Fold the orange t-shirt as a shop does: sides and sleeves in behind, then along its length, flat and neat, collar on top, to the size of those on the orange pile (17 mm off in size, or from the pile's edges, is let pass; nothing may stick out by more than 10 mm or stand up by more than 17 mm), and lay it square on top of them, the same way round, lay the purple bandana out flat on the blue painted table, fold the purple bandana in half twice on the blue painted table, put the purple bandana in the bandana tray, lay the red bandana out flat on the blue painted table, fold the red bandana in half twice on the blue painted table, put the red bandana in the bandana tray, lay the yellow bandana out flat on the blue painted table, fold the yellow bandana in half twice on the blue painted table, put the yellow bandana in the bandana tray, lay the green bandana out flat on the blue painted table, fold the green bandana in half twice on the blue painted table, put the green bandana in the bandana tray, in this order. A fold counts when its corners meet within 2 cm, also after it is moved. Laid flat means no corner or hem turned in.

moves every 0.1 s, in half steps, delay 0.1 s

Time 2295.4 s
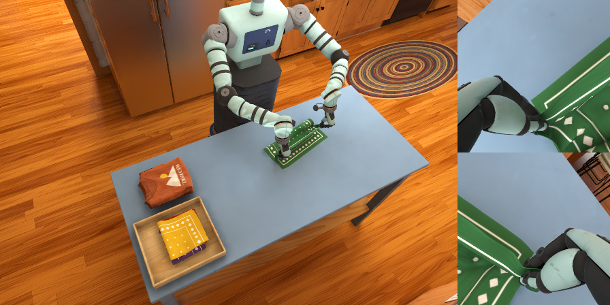C556 R562804452482592534543538418000t513535605i520541605m505541606e495752496 L619805498472592527432461563000t514463605i514455606m504463605e641755572

R484476518496496497500 L486474518498502496500i502516494
R484476520498498498500 L484474520498502496500
R484474520498498498500 L482474520498502498500e505498505
R482474520496496499500 L484474520498502498500
R482474520496496499500 L486474520498504496500
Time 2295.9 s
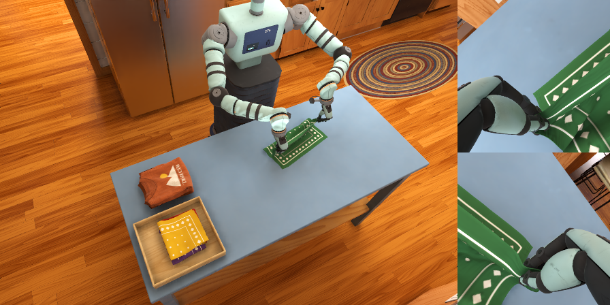C556 R558798457483594529548534419000t513535605i520541605m505541606e486752494 L615798503475594524432466564000t516464605i518456606m504463605e644753574

R484474520498498498500 L484476520498504496500
R484476520498498498500 L484476520498502496500
R484478520498498498500 L484478520498502496500
R484478520498498498500 L484480520498502498500
R484480520498498498500 L484480520498502498500
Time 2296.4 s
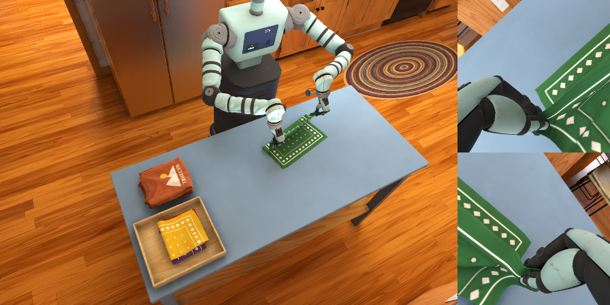C556 R554792462484595525551530419000t513535605i520541605m505541606e478751494 L611792508479595522432470567000t516464605i518456606m504464604e647750576

R484480520498496498500 L486480520498502496500
R484480520496496499500 L486482518498504496500
R484482520496498499500 L484482518
R484484520498498498500 L484482520498502498500
R486484518498498498500 L486484520498502498500
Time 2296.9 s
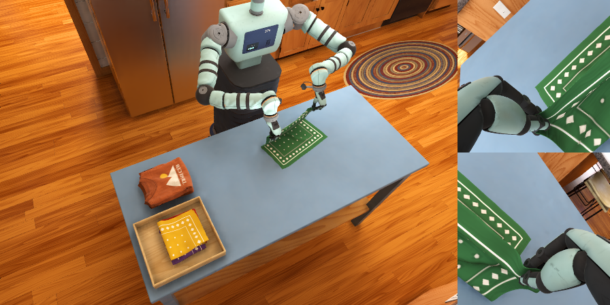C556 R549787467485597522553526420000t513535605i520541605m505541606e471749494 L607787512482596520433473570000t516464605i518456606m504464604e648746577

R486488518498498498500 L486488518498502498500
R486492518500498498500 L486492516498502498500
R488494518500498498500 L488496518
R488498516 L488498518500502498500
R486502516498498500500 L486500518
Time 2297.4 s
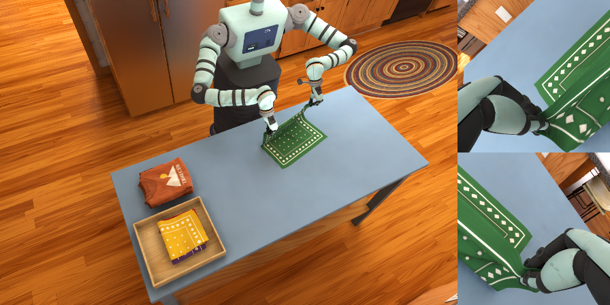C556 R546785471487597520555524420000t513535605i520541605m505541606e466749494 L603785517484597518434476571000t516464605i518456606m504464604e649744577

R486502518 L486502518
R488502518 L488504518500502500500
R490504515500498500500 L490504515e498512502
R491502511 L493502511
R495500507 L495500507
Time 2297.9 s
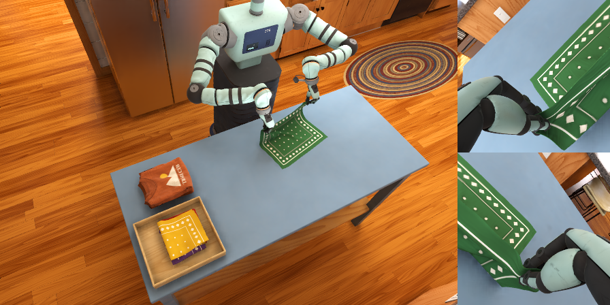C556 R543787475487597519557523421000t513535605i520541605m505541606e462749495 L600787521485597518435477573000t516464605i518456606m504464604e649745578

L497498504
hold
R498496502 L500496502498500498500
hold
L500498502500500500500
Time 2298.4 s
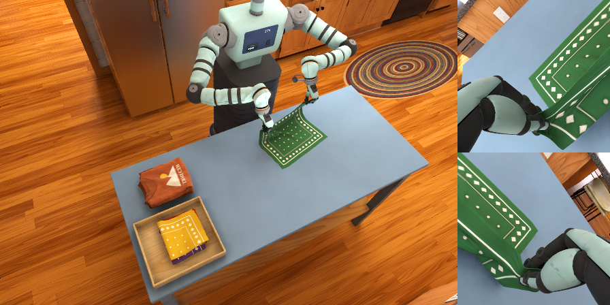C556 R542787476487597519557523421000t513535605i520541605m505541606e461750496 L599787522485597517435477573000t516464605i518456606m504464604e649745578

hold
hold
hold
R500498502
R502498500
hold
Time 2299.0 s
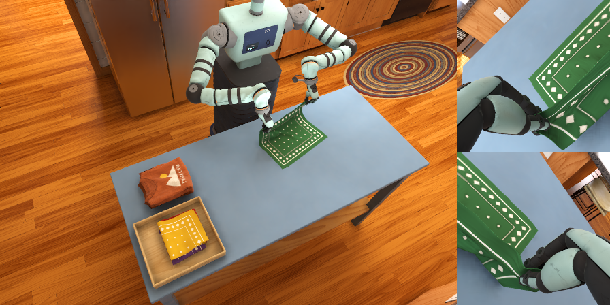C556 R542787476487597519557523421000t513535605i520541605m505541606e461750496 L599787522485597517435477573000t516464605i518456606m504464604e649745578

R500496502
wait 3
R500498500 L500498502
R504500498 L502500498
R505502495502502500500 L507502493502498502500
R509504491502502502500 L509504491502496504500
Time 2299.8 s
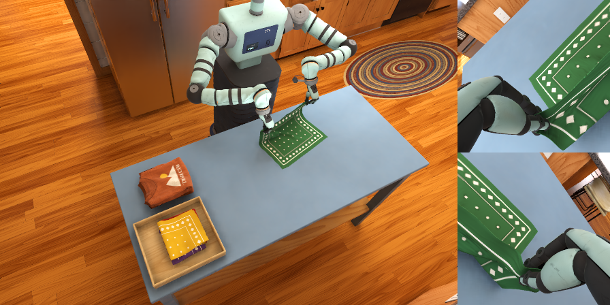C556 R543788475487597519557523421000t513535605i520541605m505541606e462750495 L600788521485597518435477572000t516464605i518456606m504464604e649745578

R511508489502502504500 L511506489502496504500
R510510487502504504500 L512508486502496504500
R512510486504504503500 L514510486502496504500
R512508484504502503500 L514510486502496504500
R512508486502502502500 L512510486502498504500
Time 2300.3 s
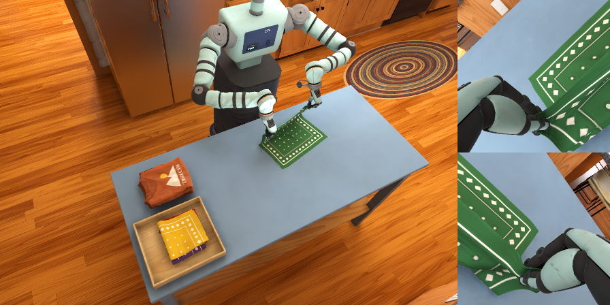C556 R546791471484596523553528420000t513535605i520541605m505541606e467751495 L603791517480596520433472569000t516464605i518456606m504464604e649747578

R512510486502504502500 L512510486502498504500
R510512487502504502500 L512510486502496502500
R511510489502502502500 L510512487502496502500
R511510489502502502500 L511512489502498504500
R511512489502504502500 L511512489502498504500e492520499
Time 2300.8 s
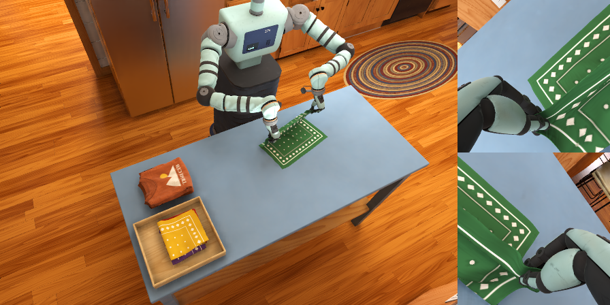C556 R550794467483595527551532420000t513535605i520541605m505541606e472752494 L607794513477595522432468566000t516464605i518456606m504464604e648750577

R511514489502502502500 L511514489502496502500
R511514489502502502500 L511514489
R508514487502504502500 L511514489502498502500
R509514489502502502500 L511514489502498504500
R511514489502502502500 L510514487500496502500
